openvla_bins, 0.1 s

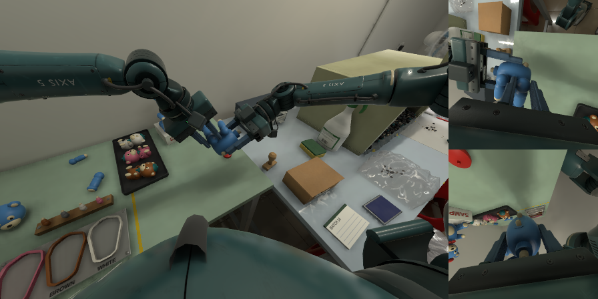R 3 -21 440, -79 60 11, 41 65 -64, 62. L -34 -28 407, 45 46 76, -79 60 11, 27. Base. Camera 451, 0 -71 -71

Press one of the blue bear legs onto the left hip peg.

128 128 128 128 128 128 121 131 129 130 128 128 128 0 128 128 128
